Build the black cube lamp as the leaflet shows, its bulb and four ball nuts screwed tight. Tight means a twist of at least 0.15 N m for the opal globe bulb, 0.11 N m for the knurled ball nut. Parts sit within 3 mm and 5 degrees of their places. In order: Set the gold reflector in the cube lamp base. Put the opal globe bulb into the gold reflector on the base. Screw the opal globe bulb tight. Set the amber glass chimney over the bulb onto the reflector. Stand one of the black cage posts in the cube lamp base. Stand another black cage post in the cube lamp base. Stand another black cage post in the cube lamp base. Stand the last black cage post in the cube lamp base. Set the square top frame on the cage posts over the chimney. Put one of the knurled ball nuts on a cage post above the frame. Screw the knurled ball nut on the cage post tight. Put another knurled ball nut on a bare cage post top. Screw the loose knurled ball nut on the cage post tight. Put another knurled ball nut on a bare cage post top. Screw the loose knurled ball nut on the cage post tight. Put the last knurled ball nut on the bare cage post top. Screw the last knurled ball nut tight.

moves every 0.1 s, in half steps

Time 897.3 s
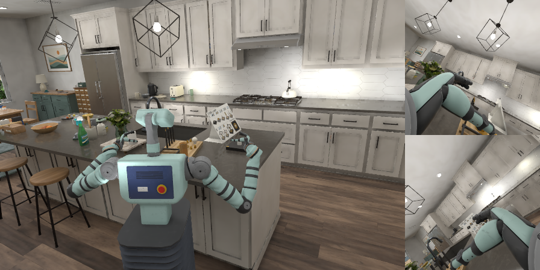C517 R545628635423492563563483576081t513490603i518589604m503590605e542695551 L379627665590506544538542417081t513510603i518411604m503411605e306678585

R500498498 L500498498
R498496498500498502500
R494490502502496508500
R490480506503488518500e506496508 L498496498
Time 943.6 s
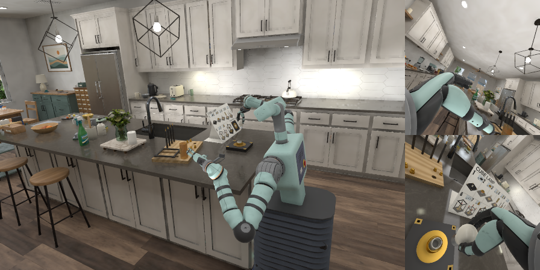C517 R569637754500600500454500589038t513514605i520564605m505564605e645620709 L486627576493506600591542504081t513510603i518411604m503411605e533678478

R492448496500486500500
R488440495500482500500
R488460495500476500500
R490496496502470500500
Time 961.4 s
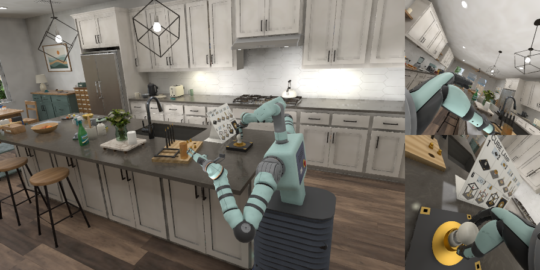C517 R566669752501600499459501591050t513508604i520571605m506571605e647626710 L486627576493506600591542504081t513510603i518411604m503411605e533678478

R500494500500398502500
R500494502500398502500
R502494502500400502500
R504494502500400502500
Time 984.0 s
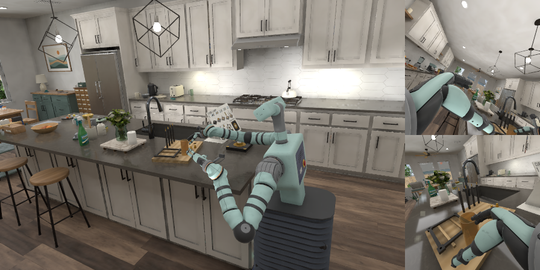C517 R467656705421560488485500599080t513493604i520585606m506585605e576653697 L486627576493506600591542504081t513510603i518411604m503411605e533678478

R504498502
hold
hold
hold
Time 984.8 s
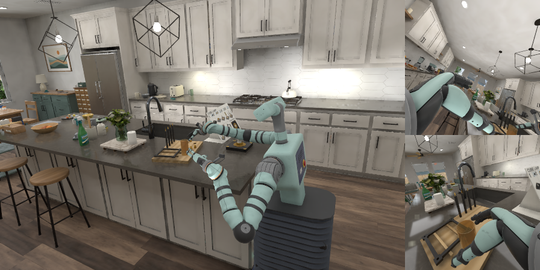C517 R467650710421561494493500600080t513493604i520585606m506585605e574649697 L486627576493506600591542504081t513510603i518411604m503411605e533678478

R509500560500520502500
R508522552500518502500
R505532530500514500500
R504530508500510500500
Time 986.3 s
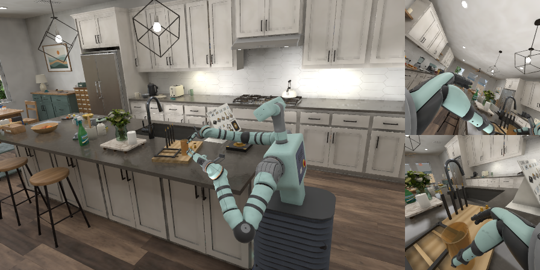C517 R463660719420560504506500600080t513493604i520585606m506585605e569651692 L486627576493506600591542504081t513510603i518411604m503411605e533678478

R468522503
R480516503
R492506502
R500500500
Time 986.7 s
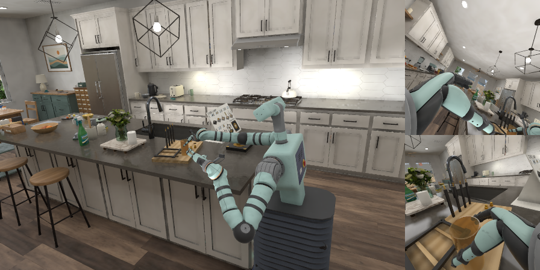C517 R457665720420560504506500600080t513493604i520585606m506585605e564650687 L486627576493506600591542504081t513510603i518411604m503411605e533678478

hold
Rt500504500m500497500
Rt500506500i500497500m500495500
Rt500506500m500495500
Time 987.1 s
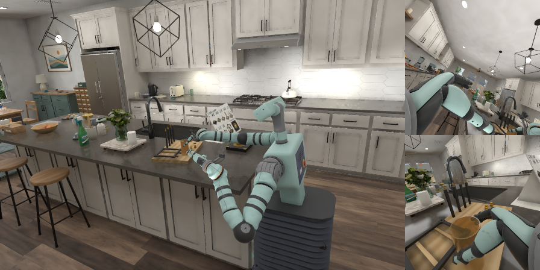C517 R457665720420560505506500600072t513498604i520583606m506582605e564650686 L486627576493506600591542504081t513510603i518411604m503411605e533678478

Rt500505500m500495500
Rt500505500i500497499m500495500
Rt500506500i500497500m500495500
Rt500506500i500496500m500495500
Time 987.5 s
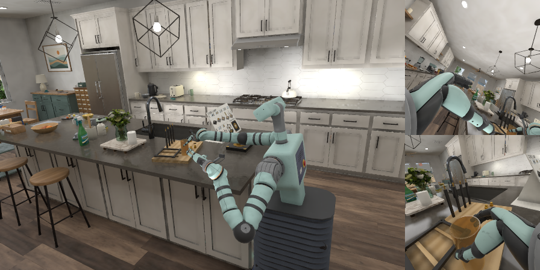C517 R457665720420560505506500600062t513503604i520579605m506576605e564650686 L486627576493506600591542504081t513510603i518411604m503411605e533678478

Rt500501500i500495500m500495500
Rm500495500
Ri500496500m500495500
Ri500496500m499500500
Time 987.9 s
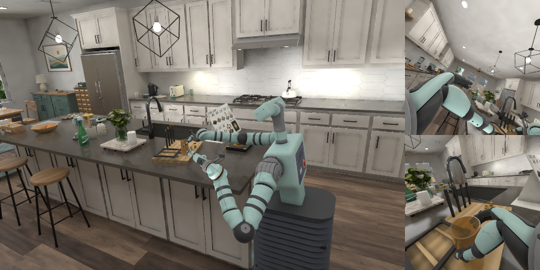C517 R457665720420560505506500600058t513502604i520574605m506571605e564650686 L486627576493506600591542504081t513510603i518411604m503411605e533678478

Ri500495500m500501500
Ri500496500
Ri500495500
Rt500504500i500499500m500498500
Rt500511500i500496499m500495499
Rt501517500i499494500m500493499
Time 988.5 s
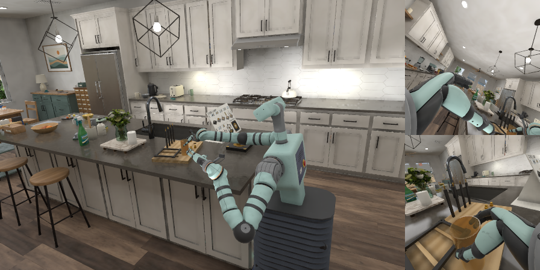C517 R457665720420560505506500600054t513504604i520570605m506571605e564650687 L486627576493506600591542504081t513510603i518411604m503411605e533678478

Rt501518500i499492500m500492499
Rt501519499i499490500m500491499
Rt501518499i499490499
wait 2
R504482500
R504464500
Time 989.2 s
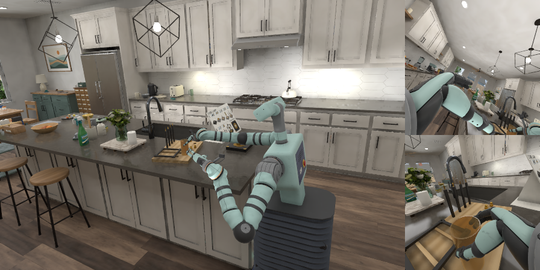C517 R457664720420560505506500600053t513505605i520570605m506570605e564649687 L486627576493506600591542504081t513510603i518411604m503411605e533678478

R504446498
R510432500500502500500e496464502
R540438510e523480529
R571450519500504500500e552504552
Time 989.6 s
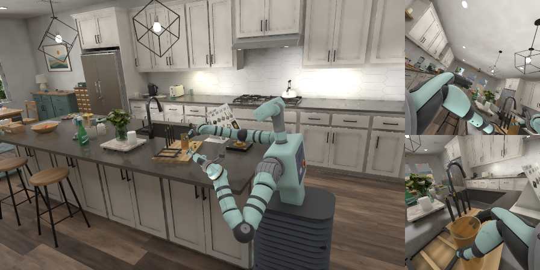C517 R460652720420560505507500600053t512505605i520570605m506570605e566644690 L486628576493506600591542504081t513510603i518411604m503411605e533678478

R593464528500504500500e567516561
R603474531500504500500e575518559
R603478531500504500500e580512554
R603478529500504500500
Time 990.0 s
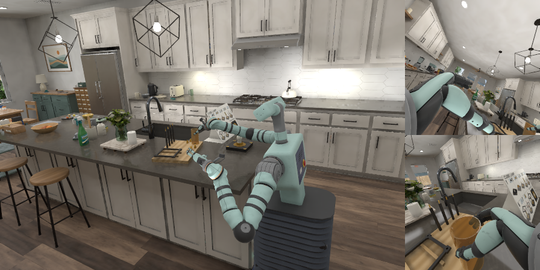C517 R481646727420560508510500599053t512505605i520570605m506570605e583647703 L486627576493506600591542504081t513510603i518411604m503411605e533678478

R603478529498504500500
R601478529498504498500
R603478531500504498500
R603478531500504500500
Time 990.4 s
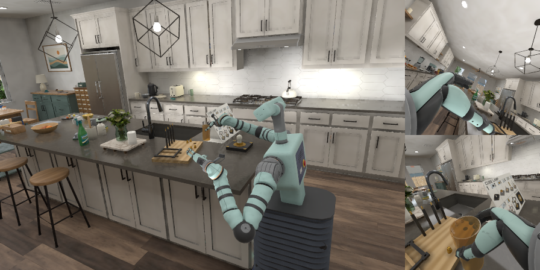C517 R503641733421560511513500599053t512505605i520570605m506570605e602648711 L486627576493506600591542504081t513510603i518411604m503411605e533678478

R603478529500504500500e595474522
R603478529500504498500e597468514
R603478529498504498500
R603478529498504500500
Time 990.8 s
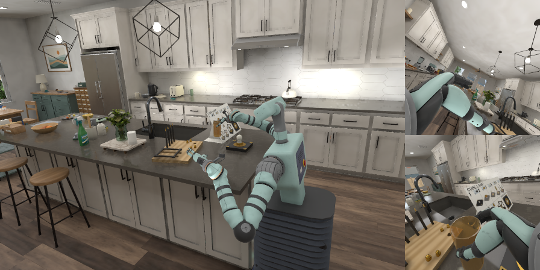C517 R524637740421560513516500599053t512505605i520570605m506570605e624641715 L486627576493506600591542504081t513510603i518411604m503411605e533678478

R603480531500504500500
R601478531500506498500
R591478526
R575480517e567464473
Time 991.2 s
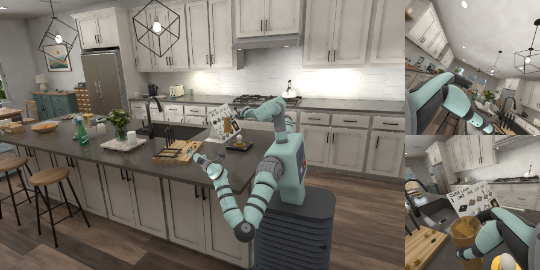C517 R546633747421560516520500598053t512505605i520570605m506570605e647627710 L486627576493506600591542504081t513510603i518411604m503411605e533678478

R571480513500502500500e542540490
R585482524500504500500
R589490528500506500500
R565522519500506500500
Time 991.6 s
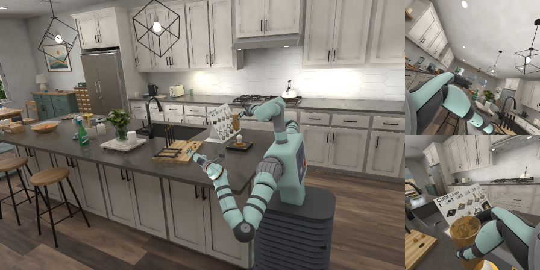C517 R562630752422560517521500598053t512505605i520570605m506570605e656641708 L486627576493506600591542504081t513510603i518411604m503411605e533678478

R536544508500506498500
R512544501
R502532498
R500516498
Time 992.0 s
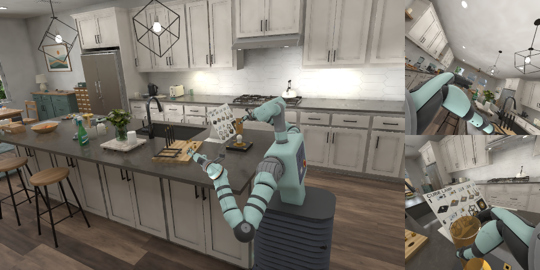C517 R567639753423560519524500597053t512505605i520570605m506570605e659650706 L486627576493506600591542504081t513510603i518411604m503411605e533678478

hold
hold
hold
hold
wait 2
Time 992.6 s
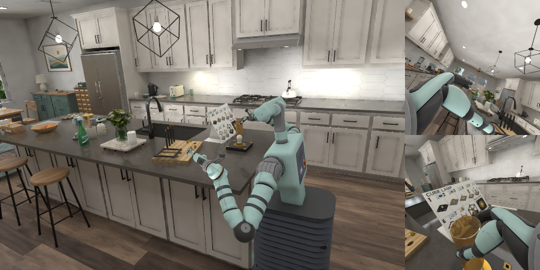C517 R567640753423561519524500597053t512505605i520570605m506570605e659650706 L486627576493506600591542504081t513510603i518411604m503411605e533678478

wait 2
R502494496
hold
R500496496
hold
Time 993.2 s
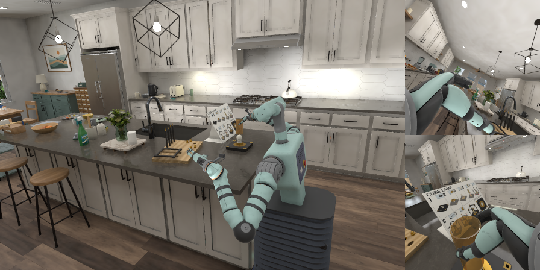C517 R566640753423561519524500597053t512505605i520570605m506570605e659650706 L486627576493506600591542504081t513510603i518411604m503411605e533678478

hold
R502506498
R502516498498500498500
R502528498
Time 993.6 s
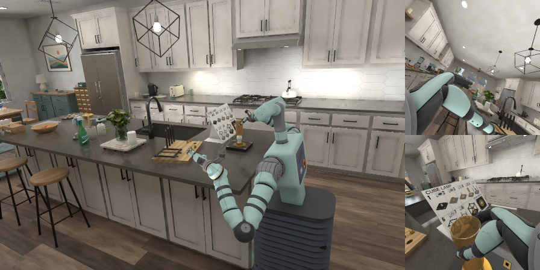C517 R566643753423561518524501597053t512505605i520570605m506570605e659651706 L486627576493506600591542504081t513510603i518411604m503411605e533678478

R502540498
R500546498
R502546498
R502538498
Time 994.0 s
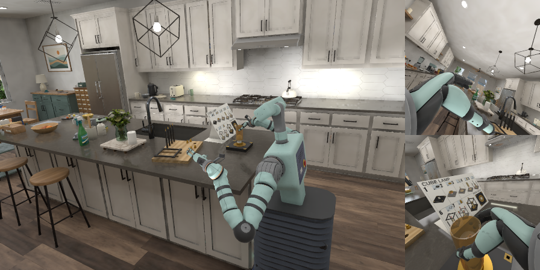C517 R566654753423562518524501597053t512505605i520570605m506570605e660657704 L486627576493506600591542504081t513510603i518411604m503411605e533678478

R502526498
R502510496
hold
hold
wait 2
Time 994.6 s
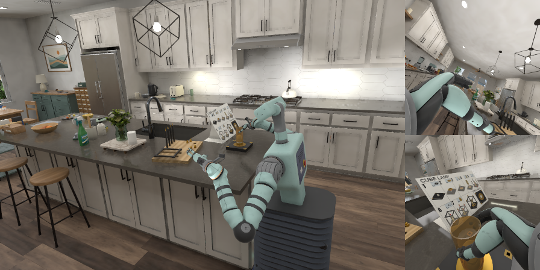C517 R567657753423561518524501597053t512505605i520570605m506570605e660660703 L486627576493506600591542504081t513510603i518411604m503411605e533678478

Rt503518498m499492498
hold
hold
R502496500
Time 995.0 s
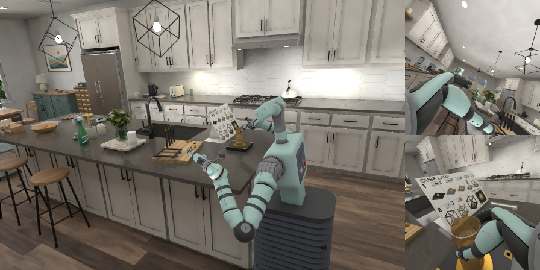C517 R567657753423561518524501597053t514505604i520570605m505570605e660660703 L486627576493506600591542504081t513510603i518411604m503411605e533678478

hold
R502500500t500518498i500491499m500493499
R502504498
R502506498
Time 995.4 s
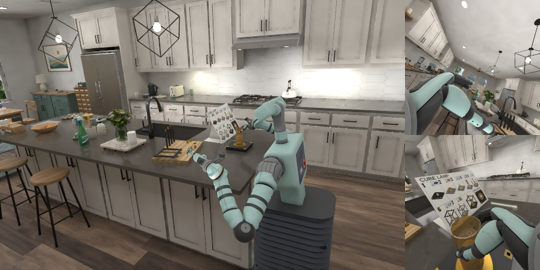C517 R567658753423561518524501597053t513505604i520570605m505570605e660660703 L486627576493506600591542504081t513510603i518411604m503411605e533678478

R502506498
R502506498
R500506498
R500506498
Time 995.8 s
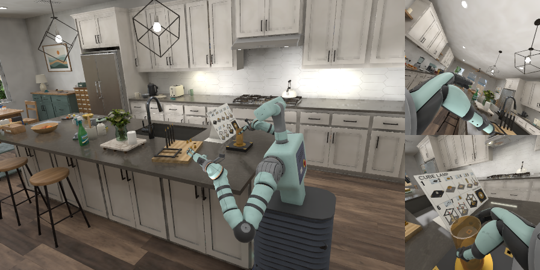C517 R566660753423561518524501597053t513505604i520570605m505570605e661662703 L486627576493506600591542504081t513510603i518411604m503411605e533678478

R502506498
R502506496
R502506496
R502506498
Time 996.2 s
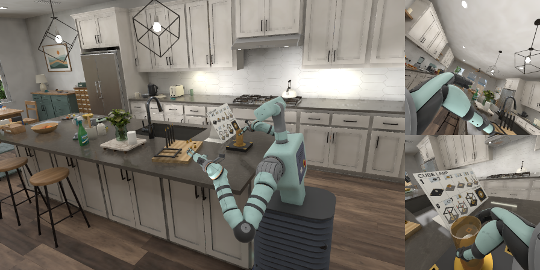C517 R566662753423561518524501597053t513505604i520570605m505570605e661663702 L486627576493506600591542504081t513510603i518411604m503411605e533678478

R502506498
R502504498
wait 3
Rt500513500i499493500m500494500
Rt500504500i500498500m500498500
Rt500499500i500501500m500501500
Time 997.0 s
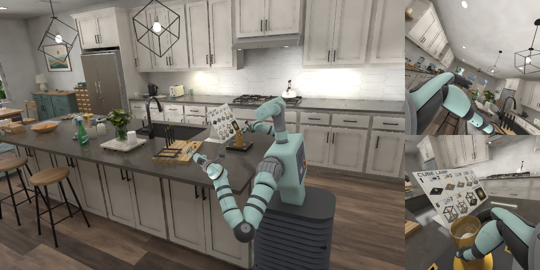C517 R567663753423561518524501597055t513503604i521571605m505571605e661664702 L486627576493506600591542504081t513510603i518411604m503411605e533678478

Rt500499500i500501500m500501500
Rt500499500i500502500m500502500
Rt500498500i500502500m500502500
Rt500495500i500507500m500506500
Rt500492500i500510500m500510500
Rt500495500
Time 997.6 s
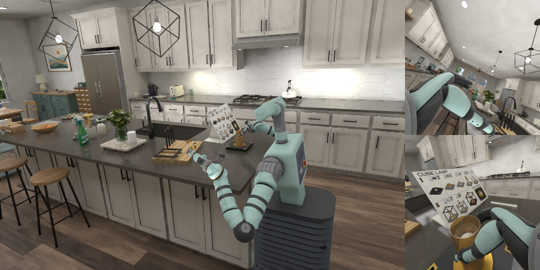C517 R567663753423561518524501597068t513498604i521578605m505578605e661664701 L486627576493506600591542504081t513510603i518411604m503411605e533678478

hold
Ri499501500
hold
hold
R516486495
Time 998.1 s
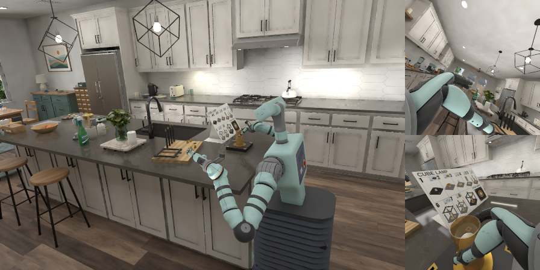C517 R567663753423561518524501597075t513496604i520582605m505583605e661664701 L486627576493506600591542504081t513510603i518411604m503411605e533678478

R530474491
R541464490
R543456488
R534442492500496498500
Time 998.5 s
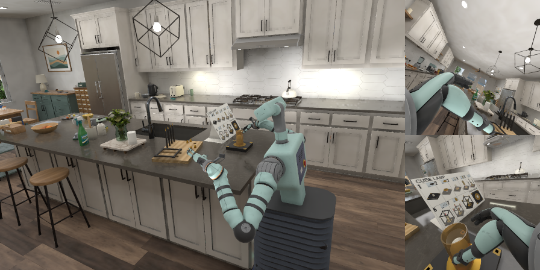C517 R575655751423561518523501597075t513496604i520582605m505583605e666663699 L486627576493506600591542504081t513510603i518411604m503411605e533678478

R522432501500490498500
R513442533500486498500
R509456566500484498500
R508474588500484498500
